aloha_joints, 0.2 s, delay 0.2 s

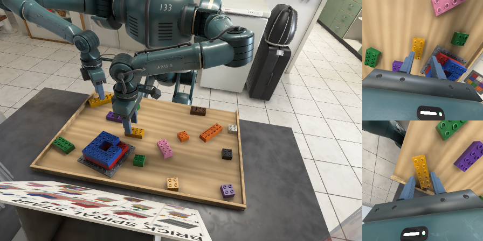R joints 105 44 -115 133 -91 72 -51, 315 -146 59, -1 0 -100, 68 74 0, 41. L joints 98 22 -105 95 96 -78 -14, 455 55 74, 0 1 -100, 100 6 0, 42. Torso joints 253. Base. Camera 872 296 549, -71 -13 -69, -25 96 8
[1.716, 0.379, -1.831, 1.661, 1.683, -1.362, -0.253, 0.38, 1.830, 0.764, -2.003, 2.313, -1.591, 1.259, -0.887, 0.37, 0.253, 0.000, 0.000, 0.000]

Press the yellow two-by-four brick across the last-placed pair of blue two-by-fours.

[1.698, 0.399, -1.851, 1.723, 1.657, -1.333, -0.179, 0.38, 1.830, 0.763, -2.003, 2.313, -1.591, 1.259, -0.886, 0.37, 0.253, 0.000, 0.000, 0.000]
